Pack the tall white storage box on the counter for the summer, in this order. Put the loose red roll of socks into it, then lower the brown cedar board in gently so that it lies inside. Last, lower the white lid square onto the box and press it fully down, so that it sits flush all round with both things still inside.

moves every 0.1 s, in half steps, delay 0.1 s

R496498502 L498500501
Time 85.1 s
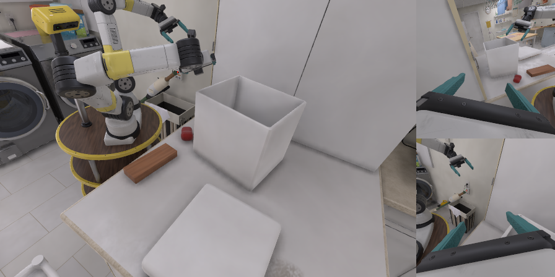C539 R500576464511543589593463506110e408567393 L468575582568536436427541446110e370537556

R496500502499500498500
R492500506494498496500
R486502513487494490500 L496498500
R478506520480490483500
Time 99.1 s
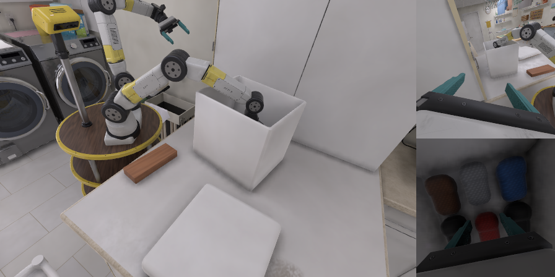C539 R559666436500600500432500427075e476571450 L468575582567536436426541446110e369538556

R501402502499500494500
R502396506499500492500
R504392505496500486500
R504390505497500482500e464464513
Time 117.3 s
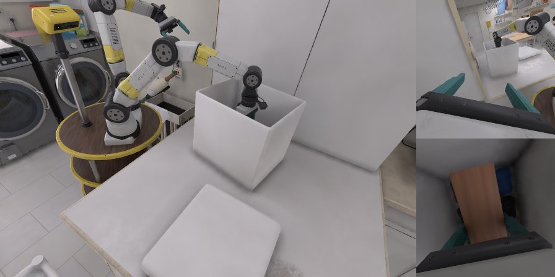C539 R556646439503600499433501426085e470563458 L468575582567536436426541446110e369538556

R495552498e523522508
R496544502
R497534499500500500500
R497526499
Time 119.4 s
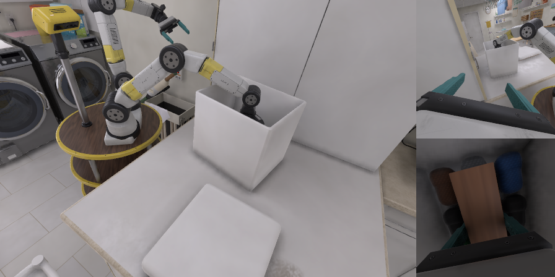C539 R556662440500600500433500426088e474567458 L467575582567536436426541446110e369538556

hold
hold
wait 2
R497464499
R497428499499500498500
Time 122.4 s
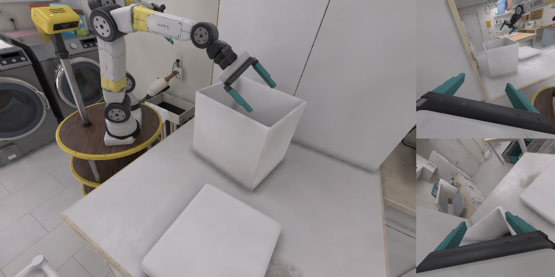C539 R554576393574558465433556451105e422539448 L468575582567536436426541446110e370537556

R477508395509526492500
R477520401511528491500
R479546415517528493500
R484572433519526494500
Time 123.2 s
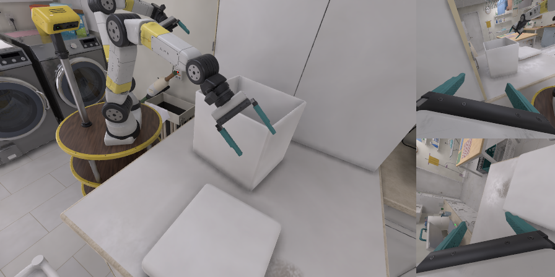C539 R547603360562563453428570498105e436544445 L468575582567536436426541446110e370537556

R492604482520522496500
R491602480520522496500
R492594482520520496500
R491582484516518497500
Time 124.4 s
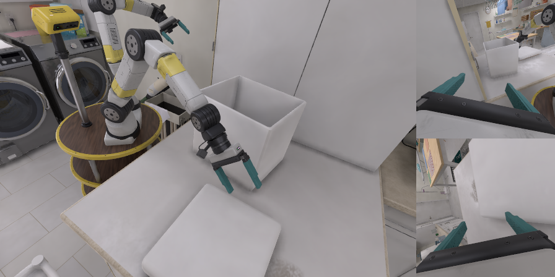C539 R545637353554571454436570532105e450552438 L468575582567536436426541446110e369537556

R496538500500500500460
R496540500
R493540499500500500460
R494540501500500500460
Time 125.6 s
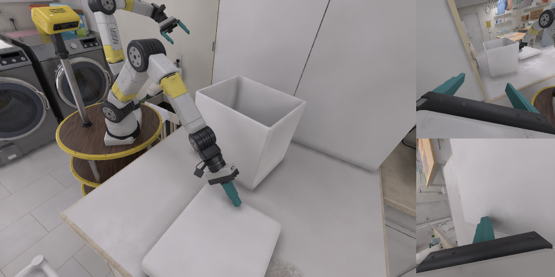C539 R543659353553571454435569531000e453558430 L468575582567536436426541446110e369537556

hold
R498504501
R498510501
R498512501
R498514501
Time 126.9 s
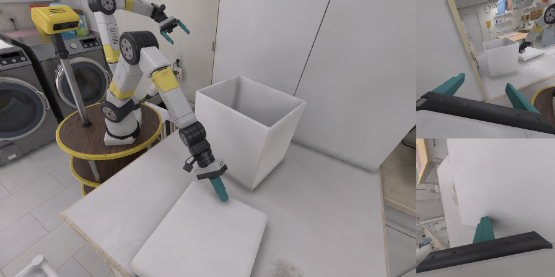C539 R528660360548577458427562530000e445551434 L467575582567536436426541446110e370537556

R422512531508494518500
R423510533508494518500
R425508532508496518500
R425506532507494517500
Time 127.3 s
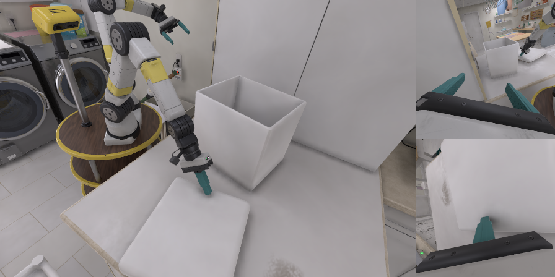C539 R511660367540584464419551529000e437546438 L468575582567536436426541446110e370537556

R424504530507494517500
R426500530507494517500
R428498531507494517500
R428498531506494515500
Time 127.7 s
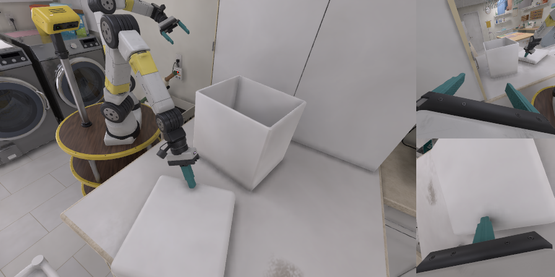C539 R497660373532590469413541528000e428542441 L468575582567536436426541446110e370537556

R428502531506494515500
R426508530506494515500
R424512530507494512500
R420514532510494513500
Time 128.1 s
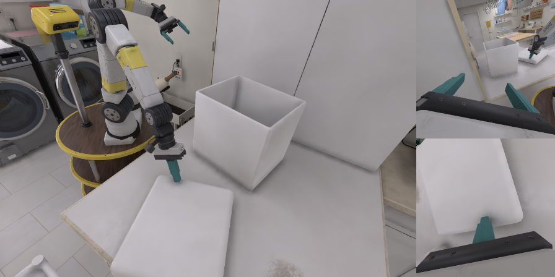C539 R482660379525593474408532525000e417539443 L467575582567536436426541446110e370537556

R425508532511494515500
R431500532509494516500
R436492529508494514500
R437490527507494512500
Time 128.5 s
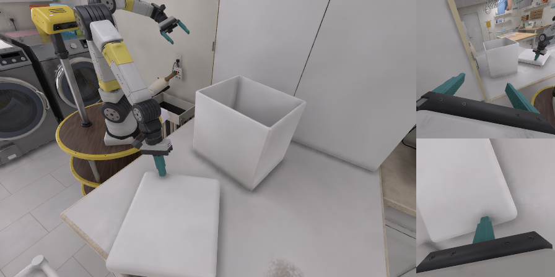C539 R467660386516597482405520522000e406538444 L468575582567536436426541446110e370537556

R433494526509492511500
R428502531509492511500
R425508532509494511500
R422512531511494511500
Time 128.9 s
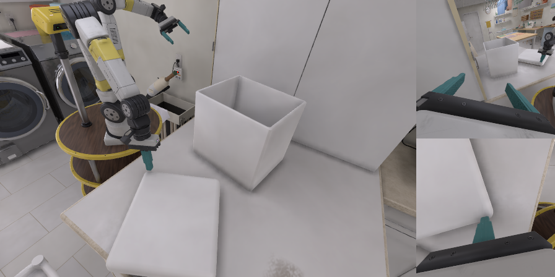C539 R452660393509599489402511517000e395538446 L467575582567536436426541446110e370537556

R431512527510494509500
R445510524508494508500
R468506512
R488502503
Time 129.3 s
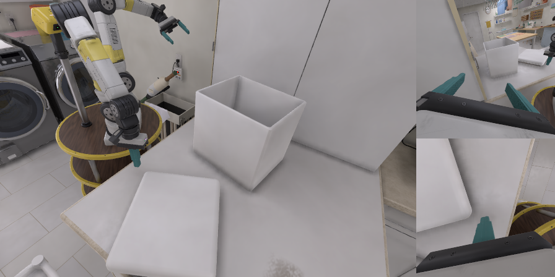C539 R440662398505600494401505514000e388538448 L467575582567536436426541446110e370537556

hold
hold
R497464499500506500500
R504432498499510498500
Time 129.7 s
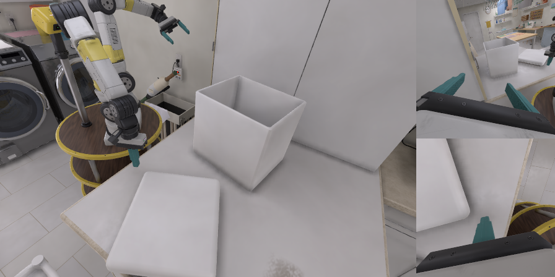C539 R440660398504600494401505516000e386538449 L468575582567536436426541446110e370537556

R529430487499512494500
R560448477498514490500
R584474468496514486500
R595496464495514483500
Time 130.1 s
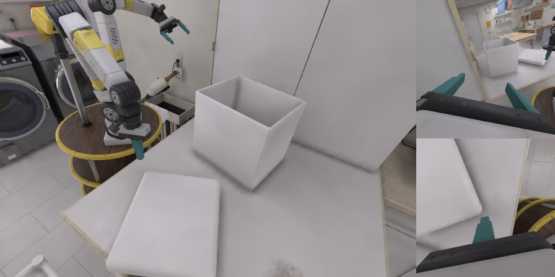C539 R452648393510599492404512525000e386538449 L468575582567536436426541446110e370537556

R600504459492514482500
R600504459492512482500
R601504461494512481500
R601504461494514481500
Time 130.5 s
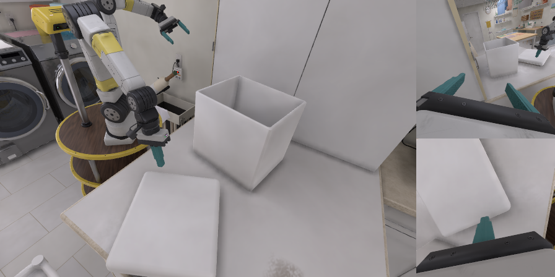C539 R475649385522597486409526534000e404538445 L468575582567536436427541446110e370537556

R601504461492514482500
R598504460492512482500
R597502458492512482500
R599502458491514480500
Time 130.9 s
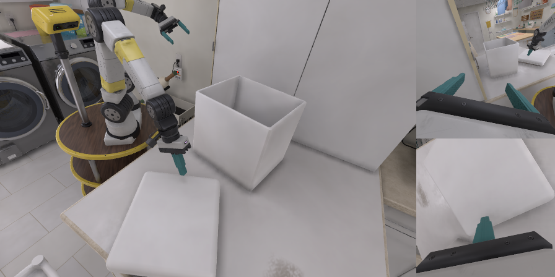C539 R497650376532592478417538541000e422540443 L468575582568536436427541446110e370537556

R600502459491514480500
R598502460492512482500
R598502460494512481500
R598506460494512481500
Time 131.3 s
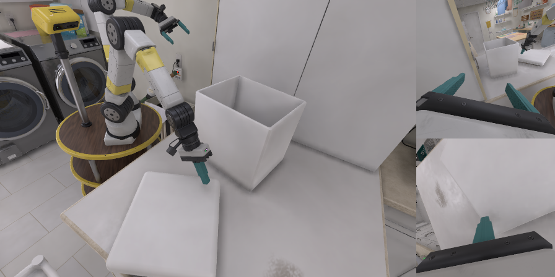C539 R520651368542586471427551546000e438546440 L468575582567536436427541446110e370537556

R590522462493512483500
R582540467495508487500
R561562476497504493500
R536576482
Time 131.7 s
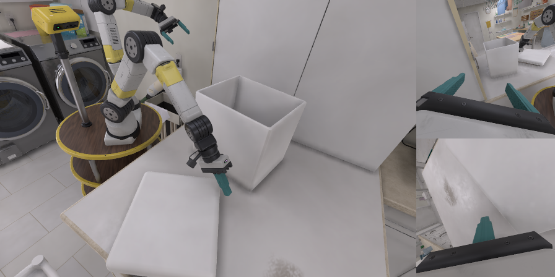C539 R538660361546582465435558549000e453555435 L468575582567536436426541446110e370537556

R516572491
R500558496
R479532502
R461508510
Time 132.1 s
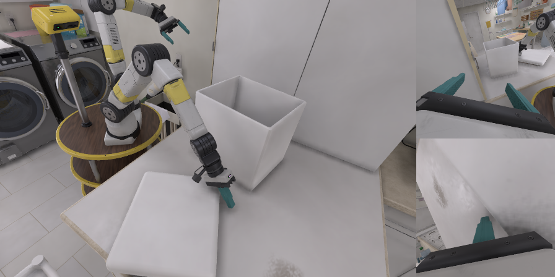C539 R539673360547581465435558549000e456561428 L468575581567536436426541446110e369537556

R450500519501500502500
R451500528502500504500
R455500532502500506500
R455498532502500506500
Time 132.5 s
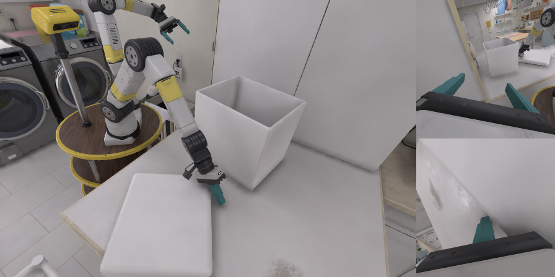C539 R529673365545583466434556550000e450556430 L468575582567536436426541446110e369537556

R454498530502500506500
R451498528502502506500
R451500528502502506500
R451500528504500505500
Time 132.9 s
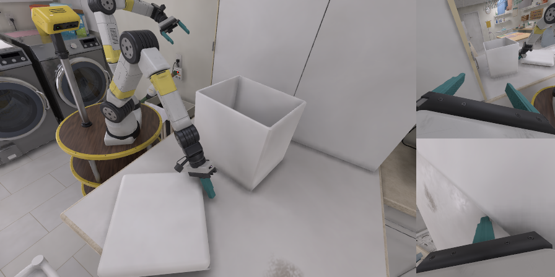C539 R519673372541585467432553551000e446551435 L468575582567536436426541446110e369537556

R450500526504500505500
R449500524502500506500
R451498523502500506500
R450498521504500505500
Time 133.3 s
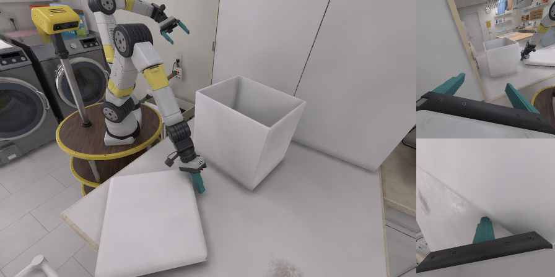C539 R507673378537587469430548552000e440547438 L468575582567536436426541446110e369537556

R448498520504500505500
R447500518502500506500
R454500515502500506500
R463500511
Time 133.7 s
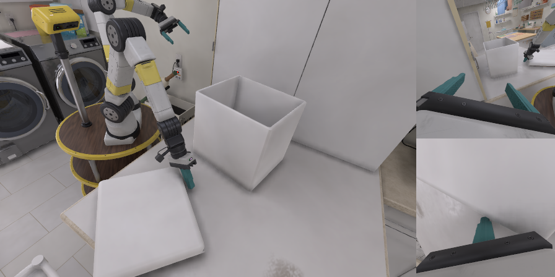C539 R498673381534589471428545553000e434544440 L467575582567536436426541446110e370537556

R479500507501500502500
R490500502501500502500
hold
hold
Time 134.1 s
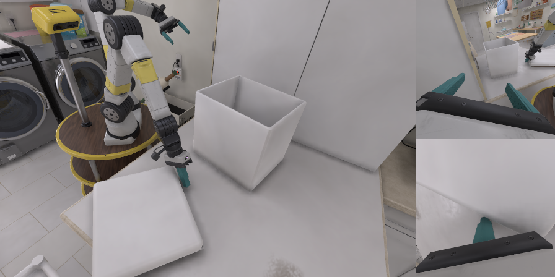C539 R495673382533590471428544553000e433544441 L468575582567536436426541446110e370537556

R505464502500500500540 L503528481510506502475
R513430505500500500540 L508560464518514507500
R505408502501502497540 L512576456524518509500
R489404494502508495540 L514584451525520509500
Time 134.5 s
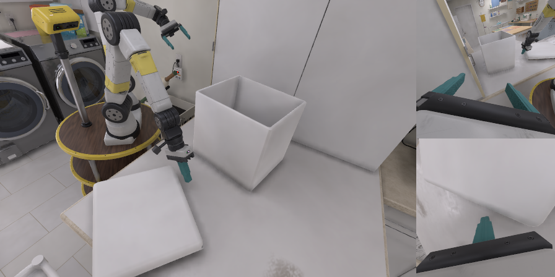C539 R497660383534590471428544554000e425540446 L470586575560547435420543457102e371537556

R468422481507516491540 L512588447526522511500
R455448471511524485540 L513588449526522511500
R449474467512526482540 L513588449526524511500
R450492469511526480540 L511588450524524511500
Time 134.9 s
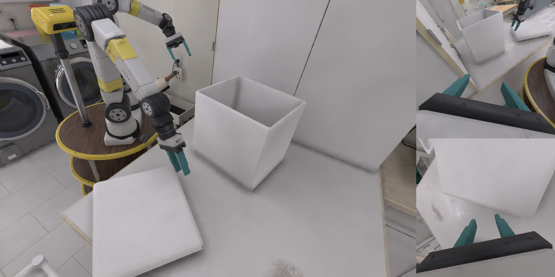C539 R488648377538588472443547567070e405538442 L473606563544563436412543481085e375537557

R452498468511528480540 L514586451523526512500
R450498469512528482500 L513584449522526510500
R450498469512528482500 L511580443521526508500
R448500470514526481500 L508574438522528506500
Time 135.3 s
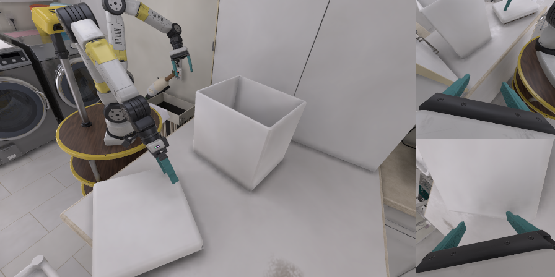C539 R478648370545584471466547582110e394539439 L476625552526576441407536506085e385537560

R450498469514526481500e434516474 L508564431522528501500
R450498469514526481500e433518476 L506554423521528498500
R450498469516526480500e440520482 L504542418519528494500
R450500469516524480500e443520483 L502532414519528490500
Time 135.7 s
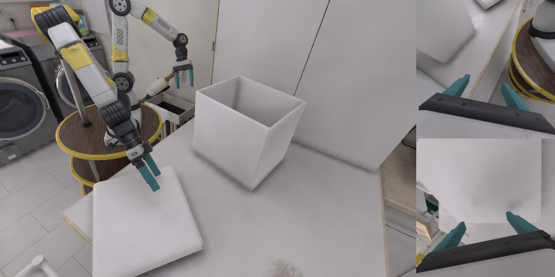C539 R466648363552580470493539592110e379543434 L479639532513586451413534535085e393537559

R450498469516524480500e442522486 L500524409519526488500
R450498469516524480500 L499518407518526486500
R451498471518524481500 L500516409518528486500
R451498471518524481500 L500516409516528487500
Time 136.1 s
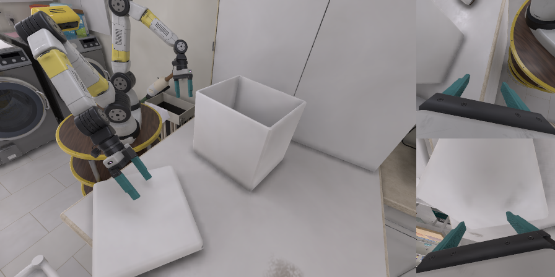C539 R456648357558576470512528595110e366549431 L479643514513591459424535555085e396537556

R450498469518524481500 L499518405516528487500
R450498469517524480500 L495518402514528487500
R451498471517522480500 L492516399511528485500
R451498471518522481500 L489514398506528482500
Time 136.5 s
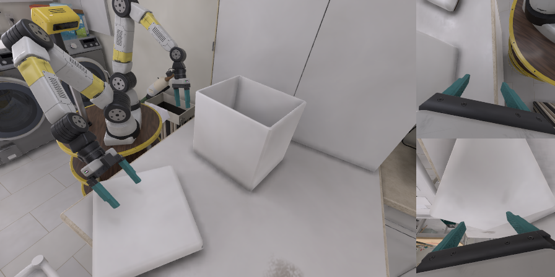C539 R446648350563571470532511594110e354556429 L479647492514593467442535574085e403537550

R448498470520522481500 L485514398500526480500
R448496470520522481500 L480514398495522478500
R448498470520520481500 L474510398489522479500
R451498471520520481500 L473508396486522478500
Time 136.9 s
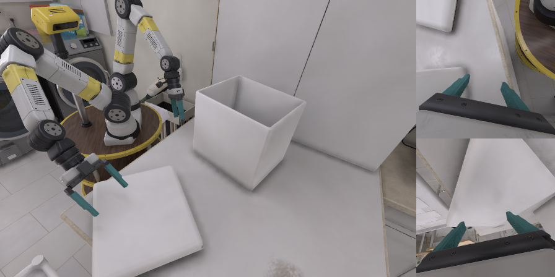C539 R435648342568566470548491587110e345563429 L475650469521590461463544582085e408538544

R451496471522520480500 L473510396485520476500
R451496471522520480500 L473510396483520477500
R454498474519518483500 L481506399483522477500
R457498477517516484500 L489504403487524475500
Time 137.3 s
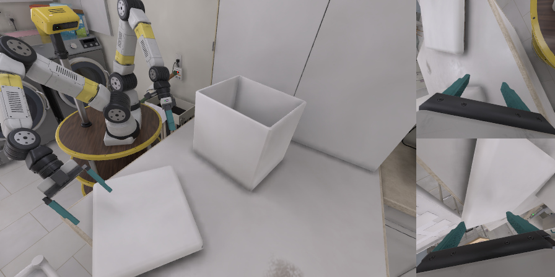C539 R425647336573561469557470576110e338569428 L470653445529580448486557581085e413540535

R466498482514512487500 L499502405488526477500
R475498487509508492500 L506500408490526476500
R489498494505504496500 L516496415490524476500
R495498498501502497500 L522494419492526477500
